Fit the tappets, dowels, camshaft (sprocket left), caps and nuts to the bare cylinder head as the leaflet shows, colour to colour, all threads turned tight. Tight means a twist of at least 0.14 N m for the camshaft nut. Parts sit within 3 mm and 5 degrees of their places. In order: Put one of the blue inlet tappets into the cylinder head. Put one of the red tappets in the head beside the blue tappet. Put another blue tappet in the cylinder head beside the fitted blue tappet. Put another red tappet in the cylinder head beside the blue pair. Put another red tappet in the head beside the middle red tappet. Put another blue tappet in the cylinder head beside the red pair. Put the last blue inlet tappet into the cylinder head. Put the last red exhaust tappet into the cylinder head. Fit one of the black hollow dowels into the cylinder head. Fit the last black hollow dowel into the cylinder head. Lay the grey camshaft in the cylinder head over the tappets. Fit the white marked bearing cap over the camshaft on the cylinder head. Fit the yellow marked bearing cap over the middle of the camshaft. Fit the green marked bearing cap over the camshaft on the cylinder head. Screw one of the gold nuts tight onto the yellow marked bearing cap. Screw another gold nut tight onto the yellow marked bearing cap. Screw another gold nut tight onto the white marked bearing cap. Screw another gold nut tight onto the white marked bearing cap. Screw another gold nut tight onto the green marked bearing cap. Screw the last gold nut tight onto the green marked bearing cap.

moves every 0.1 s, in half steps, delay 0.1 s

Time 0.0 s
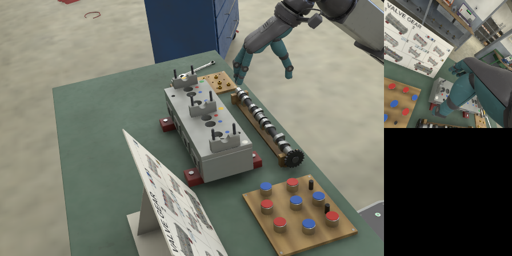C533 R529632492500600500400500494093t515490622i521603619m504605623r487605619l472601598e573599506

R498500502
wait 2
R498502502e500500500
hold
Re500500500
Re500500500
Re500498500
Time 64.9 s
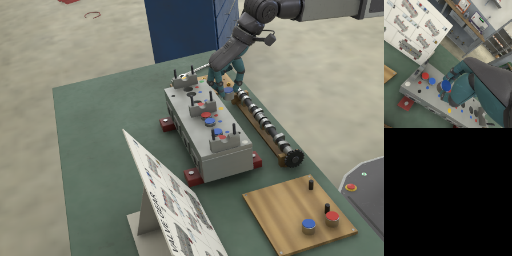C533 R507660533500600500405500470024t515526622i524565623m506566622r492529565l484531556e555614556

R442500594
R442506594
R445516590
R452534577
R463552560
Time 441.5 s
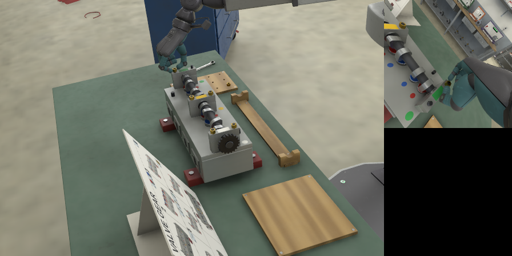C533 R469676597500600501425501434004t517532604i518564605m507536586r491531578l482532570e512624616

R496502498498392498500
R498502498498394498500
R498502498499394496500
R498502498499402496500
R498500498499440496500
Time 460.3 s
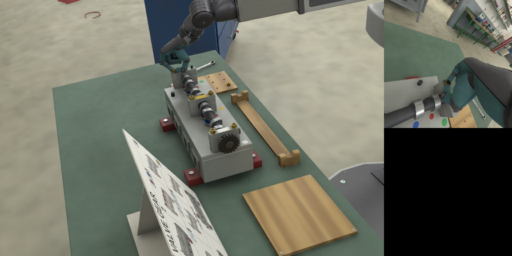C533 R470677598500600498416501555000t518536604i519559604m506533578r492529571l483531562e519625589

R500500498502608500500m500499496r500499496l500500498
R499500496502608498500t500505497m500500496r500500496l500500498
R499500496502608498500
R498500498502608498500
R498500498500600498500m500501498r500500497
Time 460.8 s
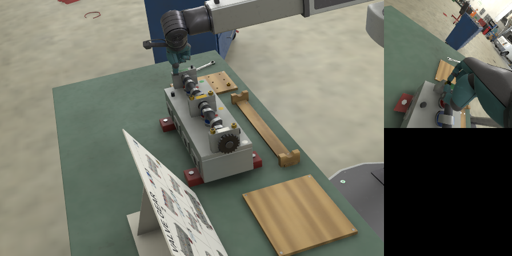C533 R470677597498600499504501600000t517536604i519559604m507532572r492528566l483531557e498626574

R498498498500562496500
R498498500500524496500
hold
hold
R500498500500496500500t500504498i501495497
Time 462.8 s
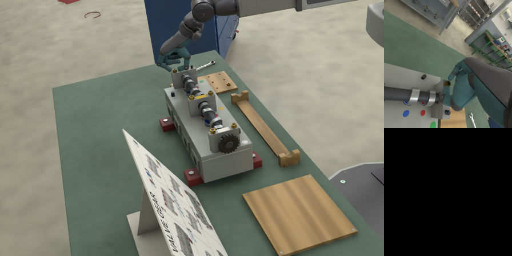C533 R469676597501600501400501502004t518531604i519564605m507536584r491531574l482531565e521624601

R498504502498476500500l500501502
Rr500500502l500501505
hold
Rr500500501l500500502
Rt500502500i500498500l500500501
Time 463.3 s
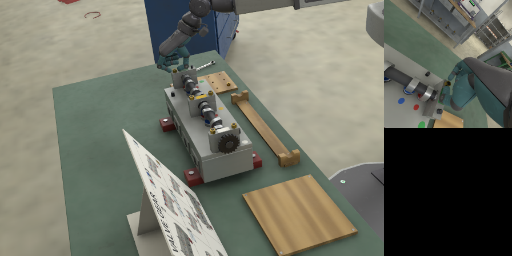C533 R469676598500600500402500479004t518531604i519564605m507536586r492531578l482532570e520625607

R500500500500506500500t500505500i500495499
R500500500500512500500
R500500500500524500500i500495499
R500502500500538500500t500498499i500499499
R502502498500568500500t500500498i500497498m500499499r500499498l500500499
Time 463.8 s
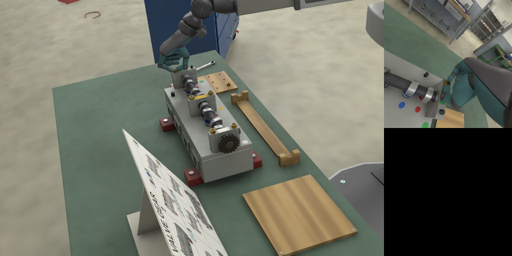C533 R469676598500600500400500493000t517535605i519560604m507536586r491532578l482532570e521625605

R502502500500596500500t501503497i501495497m500498496r500499496l501499497
R502500498500606500500t501505497i501494497l502499496
R502500498502610500500m500498496r500499496l502499496
R500500498504610500500t500505498i501493497m500498496r500499496l501499496
R500500498502610500500m500499496r500499496l501499496
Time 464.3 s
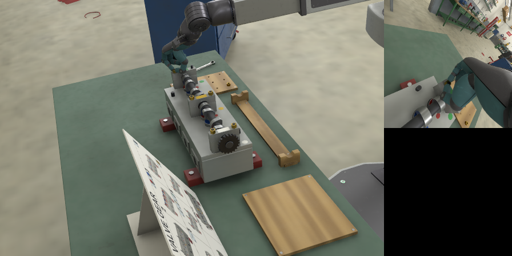C533 R470677598500600499434501575000t518535603i519559604m507534582r492530575l483531565e517625586

R498500498502610498500m500499496r500499496l501499496
R498500498502610498500m500499496r500499496l501500496
R498502498500610498500m500499496r500499496
R498502498500602498500t500505497m500499496r500499496l500500498
R498500498500564496500m500499496r500499496l500500498
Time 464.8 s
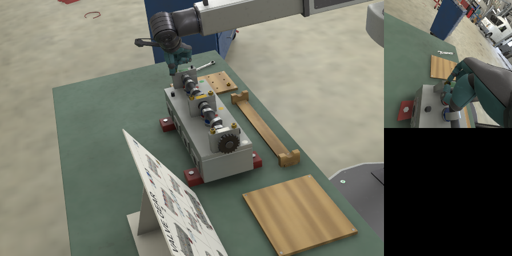C533 R470677597498600500532501595000t518536604i519559604m507532576r492529569l484530559e493625574

hold
Rm500500497r500500496l500501499
hold
Rt500504498i501495498r500500498
R500500500500498500500t500501499i500498499m500500501r500500501l500500501
R500500500500496500500t500499500i500501500l500499501
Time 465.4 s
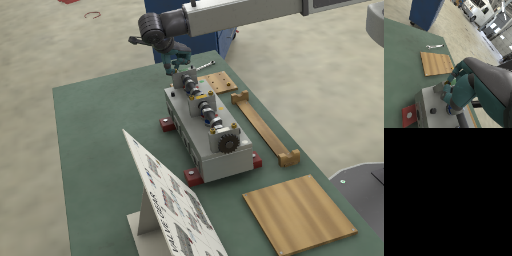C533 R470677597500600500548500588000t518536604i519559604m507532571r492528565l483531557e484626575

R500498500500492500500
R500498502500486500500t500498500i500501500
R500498502500470500500
R500498502500454500500t500497500i500503500
R500498502500448500500t500497500
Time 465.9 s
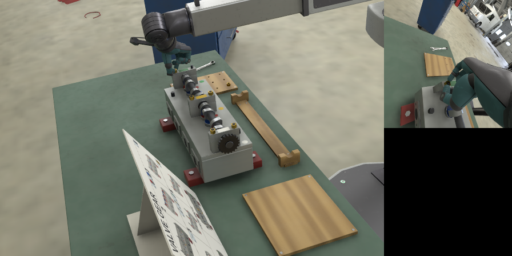C533 R470676597500600500536500593000t518534604i519561605m507532572r492528566l483530558e488625574

R500498502500444500500t500498500m500500503r500500502l500500502
R500498504500424500500m500502508r500500504l501499505
R500500504500404502500t499500500m499502509r499502508l500501508
R500500504500394502500m499503509r499502506l500501506
R500500504500394502500m499503507r499502505l500501504
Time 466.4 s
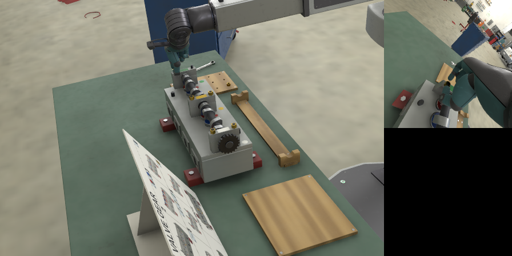C533 R470676597500600500469500595002t518531604i519564605m507533579r492528571l483529562e506625577

R498500504500392502500m500501503r500501503l499502505
R498500504498392500500m500501503r500501503l499502505
R498500504498392500500m500501502
R497498506498398502500
R495500505498424504500l500500502
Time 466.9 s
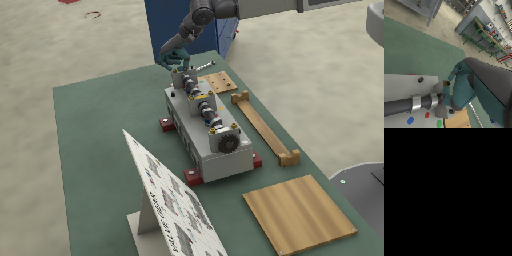C533 R469676598502600501403501522004t517531604i519564605m506536586r491531578l482532569e521624596

R496504503498452504500
R498506502498478500500
hold
R500500500498500500500
hold
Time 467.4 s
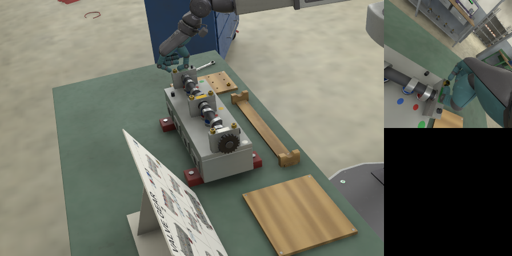C533 R469677598500600501402500482004t517531604i519564605m506536587r491531578l481532571e520625607

R498500500t500502500i499499500
R498502500498502500500t500505500i500495499
R500502500500504500500
R500502500500508500500i500495499
R500500500500516500500t500499500i500499500
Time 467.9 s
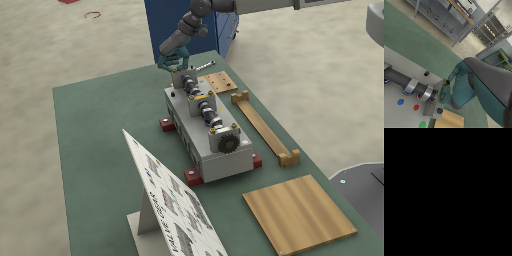C533 R469677598500600500401500483000t517535604i519561604m506536587r491531578l481532571e521625607

R500500500500534500500t501508495i502491495m500499498r500500497l501500498
R502500498500552500500t503518488i504482487m500498496r500499496l502499496
R502500498500562500500t504524483i506477481m500498496r500499496
R500500498502560500500m500498496r500499496l502499496
R500504498502552500500t504526480m500498496r500499496l502500496
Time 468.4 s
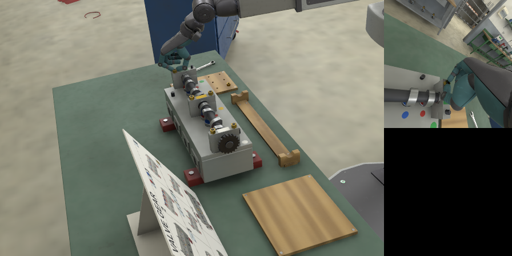C533 R469677598500600499402500520000t517536604i519557602m506535583r491530575l482531567e522625598

R500508496500542500500i505479484m501499496r500499496l501500496
R499510496500538500500m501499496r500499496l501499496
R497514496502540498500t504525479m500499496r500499496l501499496
R497514496500566498500t504525478m500499496r500499496
R499514496500592498500m500499496r500499496l500500498
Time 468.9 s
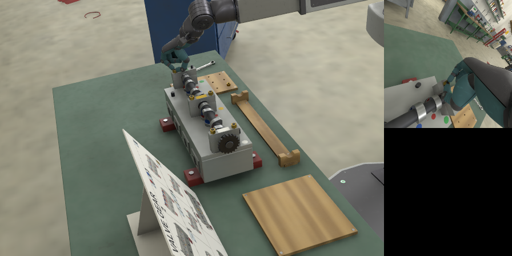C533 R470676598499600500420500560000t517537605i519557603m507533578r492529570l484530561e519625588

R497514496500604498500t504525479i505478482m500499496r500499496
R497514496500600498500
R494514497502562498500m500500497r500500497l500501499
hold
hold
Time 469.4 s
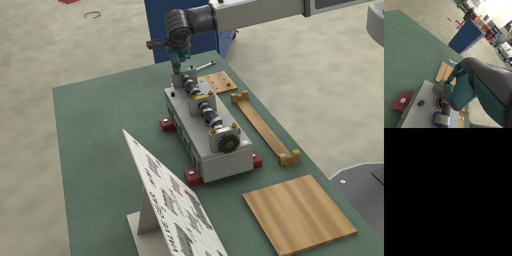C533 R470676597499600500488500599000t517537605i519558603m507531572r492528567l483530558e502626575

R494514499498500498500m500501498r500501497
hold
R494512499t503520485i504482487m500500499r500500498
R494508499t501507496i501494497m500500501r500499500
R494502499t500499500i500501500m500499501r500499501
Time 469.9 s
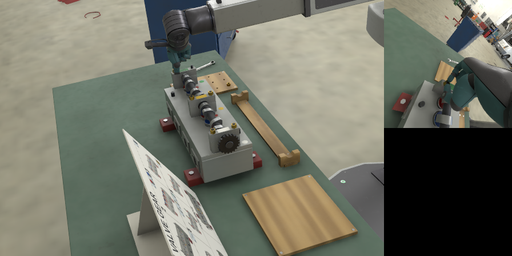C533 R470676597499600500490500599000t517537605i519558603m507532570r492529564l483531557e501626575

R496498500r500500501
R496498500t501498500i500501500
R498498502i500501501
Rt500496500i499503501
Rt500496500i499504501
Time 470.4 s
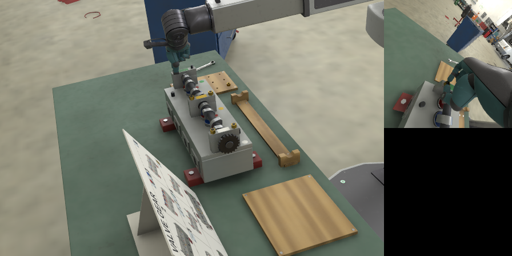C533 R470676597499600500490500599000t517535605i519559603m507532571r492528566l483531557e501625575

Rm500501505r500500503l500500502
Ri500502501m500501506l499501505
R498500500500494500500m499503512r499502506l500500505
R500498500500488500500i500501501r499502508l500501509
R500498502500478500500t500500499m500502505r500500505l500500506
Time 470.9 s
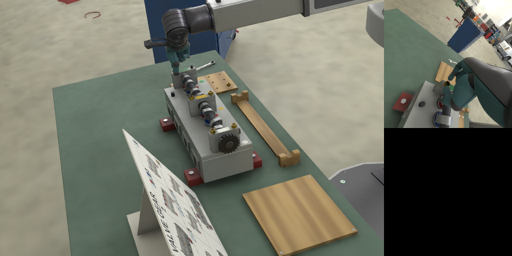C533 R470676597500600500486500599002t517531605i519563605m507533580r492529571l482531562e502625575

R500498502500462500500m500501503r500501503
R500500504500432500500m500501503r500501502l500501502
R500500504500408500500l500501502
R500500504500418500500m500501503r500501502l500501502
R500500504500434502500m500501502l500501502
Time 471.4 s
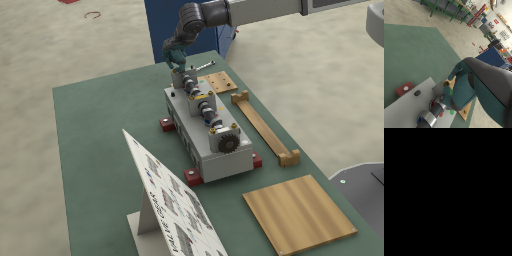C533 R470675598501600500435500576003t517531604i518564605m506535585r492531577l482532568e514624582

R498502502498444502500
R498502502498446500500
R498504502500454500500l500500501
R500508502500464502500
R500506500498478502500
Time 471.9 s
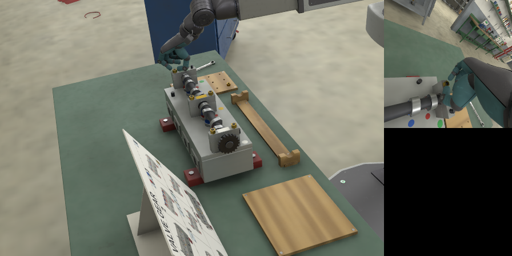C533 R469676598500600501406500535004t517531604i518564605m506536587r492531578l482533570e521624593

Rl500500501
hold
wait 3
R498502500
hold
hold
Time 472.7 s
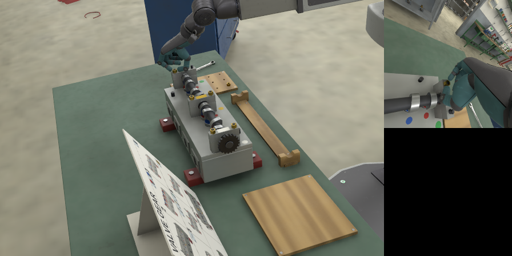C533 R469677598499600500404500529004t517531604i518564605m506536587r492531578l482532570e522625596

hold
R500502502500502498500t500503500i500496499
R500502502500506498500t500505500i500495499
R500500500500506500500
R500500500500506500500t500503500
R498500500500506500500t500502498i501495497
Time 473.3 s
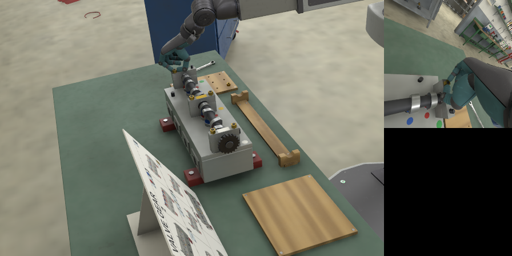C533 R470677598500600499405500533000t517535604i518561605m506536587r492531578l482532570e522625595

R498500500500506500500t502511493i503486491m500499497r500499497l501499498
Rt503521486i505479483m500498496r500499496l502499496
R500502500500504500500t504524483i506478481m500498496r500499496
R500504498500516500500t504526481i505479483m500498496r500499496l502499496
R500508496502528500500t504526480i505479484m500498496r500499496l501499496
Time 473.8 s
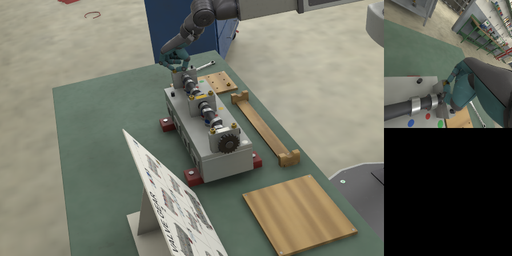C533 R469677598500600499408500538000t517536604i519557602m507534583r492530575l483531566e521625594

R500510496502534500500m500499496r500499496
R499514496500542500500m500499496r500499496l501499496
R499516496500568498500t505525479m500499496r500499496l501500496
R499516496500594498500i505478483m500499496r500499496
R499516496500604500500i506478481m500499496r500499496
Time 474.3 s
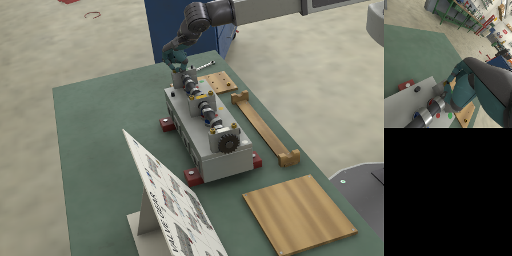C533 R470676598500600499437500577000t517537605i519557603m507532577r492529569l484530560e517625585

R497514496500600500500m500500496r500500496l500500498
R496514498500564498500
hold
R498516500500506498500t507525479m500500497r499500497l500501499
hold
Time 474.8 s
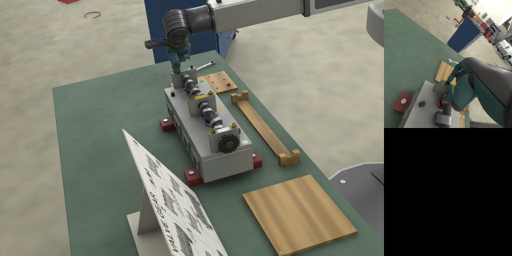C533 R470676597499600500489500599000t514537605i519558603m507532572r492528566l483530557e502625575

hold
R498508500t506520485i504481486
R498502500t502507496i501493496m500500501r501500500
R498494500t500499500i500501500r500500501
R500482500
R500470502t500498500i500502500
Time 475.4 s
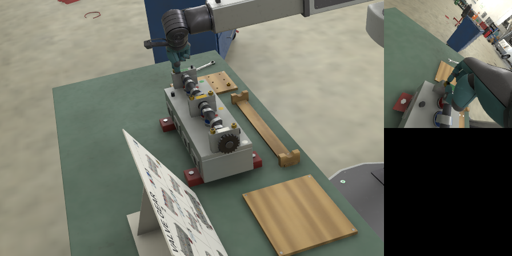C533 R470676597499600500490500599000t513537605i519558603m507532571r492528564l483531556e501625575

R501468504t501497500i499503501m500501503r500500503l500500503
R512480514500498498500t503494499i499506501m500502506l500500505
R525494527500496500500t503493499i499507501m500501506r500502506l500500509
R541500543500496500500i499505501m499502510r499502506l500500505
R557500557500494500500t502498500r500501505l500501508
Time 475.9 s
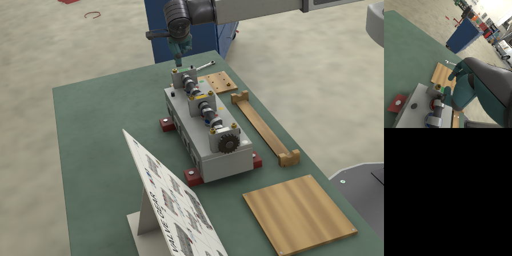C533 R473670600499600500488500599003t516531604i518564604m507533576r492529569l483531561e505620578

R568500569500492500500m500502505r500500504l500501506
R575502576500492500500t501500500m500501503r500501503l500501506
R575506578502494498500m500501503r499501503l500501502
R574514574502494498500m500501503l500501502
R568534569500494500500m500501503
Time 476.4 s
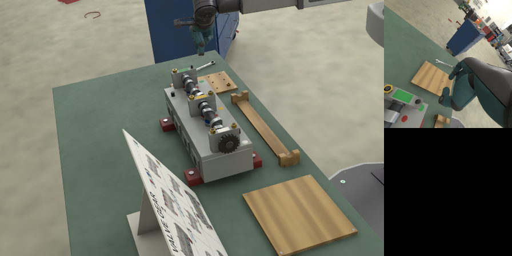C533 R492671619499600500482500598007t518529604i518567605m506535584r492531577l482532569e526620595

R561554562500492500500
R548570550500492498500m500501501
R538580539500494498500
R529588530502494500500
R527590527502494500500
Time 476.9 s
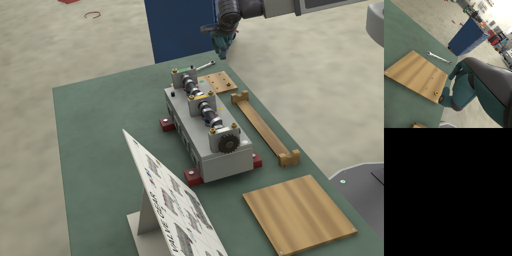C533 R507686635500600499475501597008t518529604i518567605m506536587r491531578l482532570e543633608

R523584523500494500500
R518572518500494500500
R511550511
R505532507
R502516502
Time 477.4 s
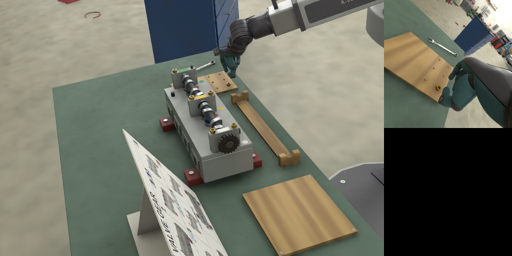C533 R513707640500600500470500595008t518529604i518567605m506536587r491531578l482532570e549650613

hold
hold
hold
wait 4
R494514497
R493528495
